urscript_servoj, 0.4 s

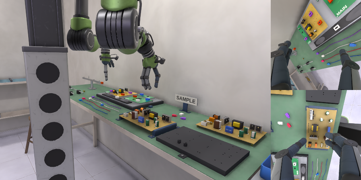R joints -52 -13 111 -26 -67 -148, 340 10 195, 4 -11 -99, -94 -34 1, 50, tips 0 -34 145, 12 33 146, -12 33 147. L joints 52 -15 118 0 -110 1, 294 492 222, 33 43 -84, -52 -66 -55, 126, tips 0 75 145, 12 -74 147, -12 -74 147. Torso joints 839. Base. Camera -141 -709 342, 47 86 -19, 88 -47 1
servoj([-0.8991, -0.2279, 1.9392, -0.4606, -1.1747, -2.5767]) # right
rq_move(154) # right
set_thumb([0.000, -0.034, 0.145]) # right
set_index([0.012, 0.033, 0.146]) # right
set_middle([-0.012, 0.033, 0.147]) # right
servoj([0.8991, -0.2607, 2.0568, -0.0005, -1.9166, 0.0107]) # left
rq_move(0) # left
set_thumb([0.000, 0.075, 0.145]) # left
set_index([0.012, -0.074, 0.147]) # left
set_middle([-0.012, -0.074, 0.147]) # left
set_torso([0.839])
set_base([0.000, 0.000, 0.0000])

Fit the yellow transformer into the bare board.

servoj([-1.1046, -0.1734, 1.9847, -0.5358, -1.3442, -2.5579]) # right
set_base([0.000, 0.000, 0.0001])
